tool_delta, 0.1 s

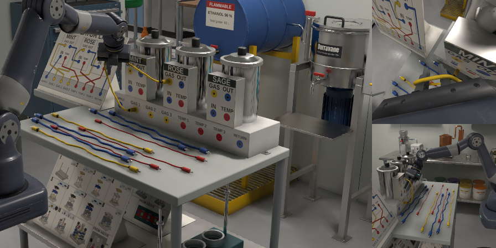R -245 522 2115, -7 83 56, 100 5 4, 25. Base. Camera 703, 1 32 95, 100 -2 0

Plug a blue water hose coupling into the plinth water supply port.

R506492502499497496499 B500500500
